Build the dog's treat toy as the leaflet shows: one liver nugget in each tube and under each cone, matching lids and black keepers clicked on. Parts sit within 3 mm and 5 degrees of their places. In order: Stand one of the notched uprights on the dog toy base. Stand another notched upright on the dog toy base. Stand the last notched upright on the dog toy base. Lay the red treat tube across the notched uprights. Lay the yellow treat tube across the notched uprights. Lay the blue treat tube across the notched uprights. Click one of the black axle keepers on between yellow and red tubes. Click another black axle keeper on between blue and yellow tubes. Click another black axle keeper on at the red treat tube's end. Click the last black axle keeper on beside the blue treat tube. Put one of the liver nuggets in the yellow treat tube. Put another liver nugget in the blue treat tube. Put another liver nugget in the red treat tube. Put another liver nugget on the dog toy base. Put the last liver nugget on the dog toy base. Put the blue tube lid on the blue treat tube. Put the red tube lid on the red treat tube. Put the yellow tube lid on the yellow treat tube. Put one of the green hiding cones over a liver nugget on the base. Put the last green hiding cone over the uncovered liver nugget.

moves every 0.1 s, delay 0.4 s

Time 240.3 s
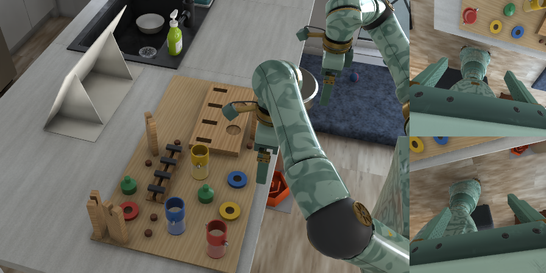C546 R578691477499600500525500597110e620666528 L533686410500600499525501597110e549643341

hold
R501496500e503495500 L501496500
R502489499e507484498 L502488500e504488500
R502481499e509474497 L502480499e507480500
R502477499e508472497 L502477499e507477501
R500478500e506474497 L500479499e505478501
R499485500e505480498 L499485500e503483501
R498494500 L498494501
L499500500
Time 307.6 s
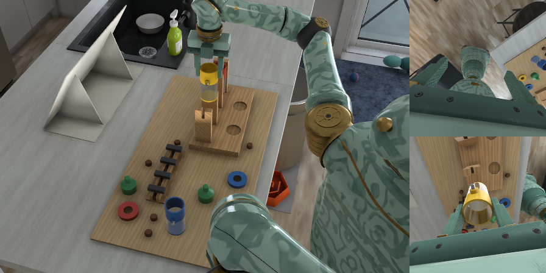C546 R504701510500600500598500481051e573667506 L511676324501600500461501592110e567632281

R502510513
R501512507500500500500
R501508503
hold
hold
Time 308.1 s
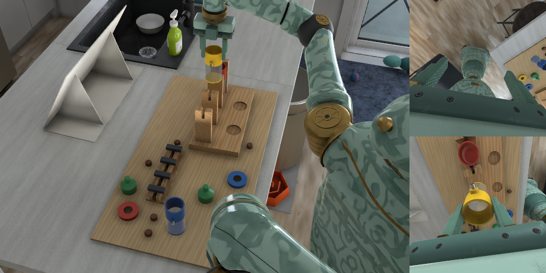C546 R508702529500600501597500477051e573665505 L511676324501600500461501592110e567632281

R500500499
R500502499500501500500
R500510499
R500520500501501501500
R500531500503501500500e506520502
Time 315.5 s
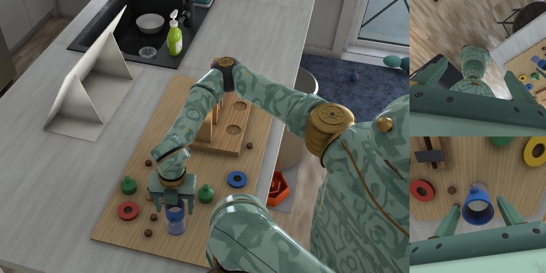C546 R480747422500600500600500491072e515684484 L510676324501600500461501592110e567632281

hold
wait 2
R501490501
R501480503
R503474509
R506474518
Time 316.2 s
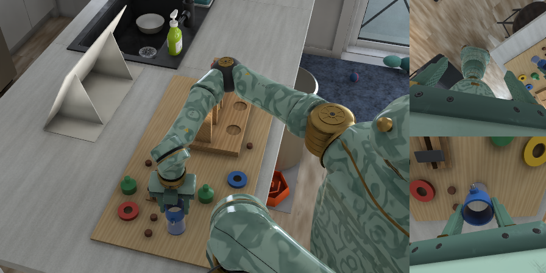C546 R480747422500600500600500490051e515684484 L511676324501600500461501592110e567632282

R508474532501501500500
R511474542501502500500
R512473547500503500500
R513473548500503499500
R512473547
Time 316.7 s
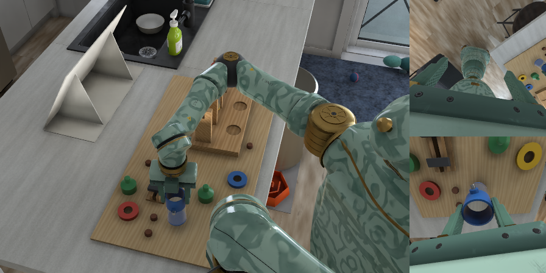C546 R481738426499600500600501490051e518681487 L510676324501600500461501592110e567632281

R512473547501502499500
R512473547501503500500
R513473547501503500500e530503511
R513474548501502500500
R512474547500502499500
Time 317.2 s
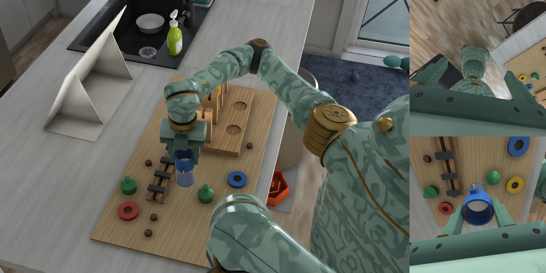C546 R487724449500600500599500487051e537680500 L511676324501600500461501592110e567632281

R512475547501502499500e529484506
R511476546501503500500e529475504
R512480548501503500500e531472502
R512484550
R512488549501502500500
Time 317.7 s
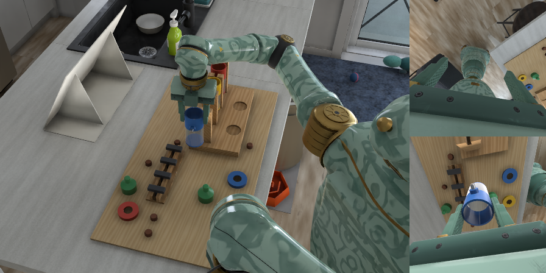C546 R493711473500600500598500483051e553680505 L511676324501600500461501592110e567632281

R511491545501503500500
R509498534
R506505523500501500500
R503511513
R502512507
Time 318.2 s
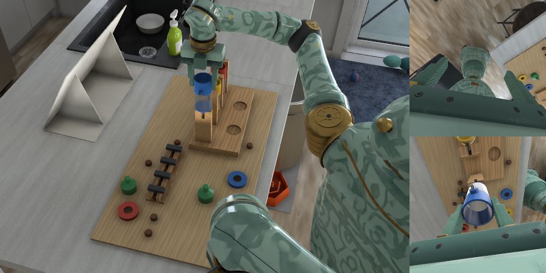C546 R500701498500600501598500479051e568669506 L511676324501600500461501592110e568632282

R501508503
hold
hold
hold
R499509499500501500500e501508501
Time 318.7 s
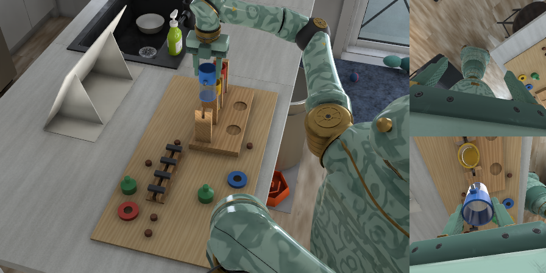C546 R503704510500600501597500477051e572668506 L511676324501600500461501592110e568632281

R498520499501502500500e500514502
R498532500503501500500e502517502
R500537500504500499500e503517502
R501533500504500499500e503512501
R501523500504500500500e502506500
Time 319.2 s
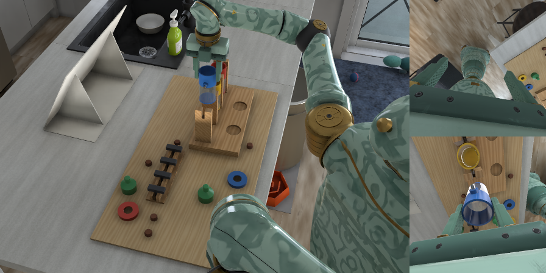C546 R503708510500600501597500476051e572670506 L511676324501600500461501592110e567632282

R501514500e501504500
R500507500501500500500e500502500
R500503499e499501500
R500502498e498501500
R500502498499500500500e500502500
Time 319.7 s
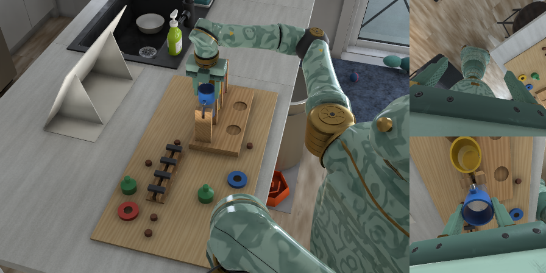C546 R502723510501600508597501475051e573676507 L511676324501600500461501592110e567632281

R500504499497500501500e501503500
R501507501495500501500e503506500
R501508502495500502500
R501505501497500501500
R500501500
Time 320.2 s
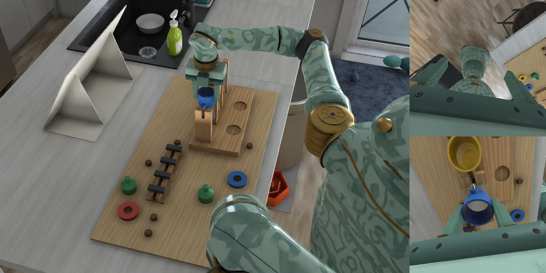C546 R502726509501600507597500475051e573677507 L511676324501600500461501592110e568632282

hold
hold
R501505500
R501510500
R500510500
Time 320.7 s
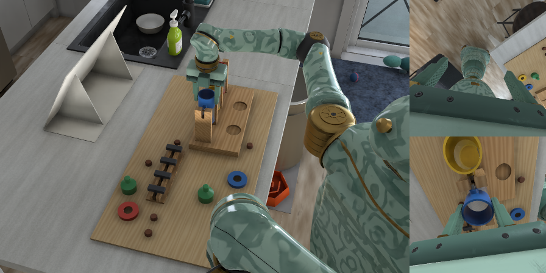C546 R502728510500600501597501475051e574680507 L511676324501600500461501592110e568633282

R500507500500500500512
R500503500
hold
hold
hold
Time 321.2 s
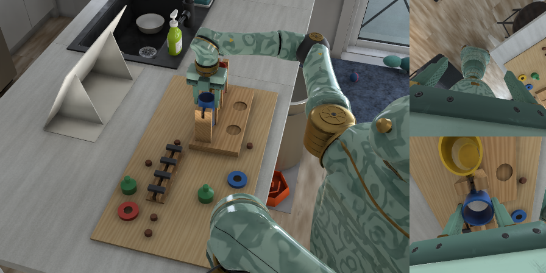C546 R502732510500600501597500475051e574680507 L511676324501600500461501592110e568633282

hold
R501490500
R500480500
R499474498e497492500
R497473495500500500507e494494500
R493478490
R488486484
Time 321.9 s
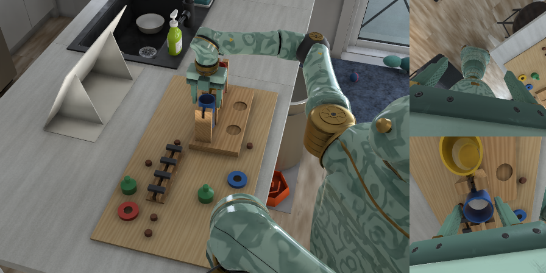C546 R502730510500600501597501475063e574680507 L510676324501600499461501592110e568633282

R481497477
R475506470
R472512465
R471516464500501500500
R474523468
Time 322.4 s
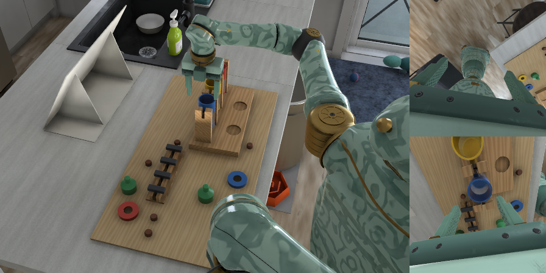C546 R498719505500600501597501475070e570677507 L511676324501600499461501592110e568632282

R477531473
R479537475
R479539475
R481538476
R484534479499501501500
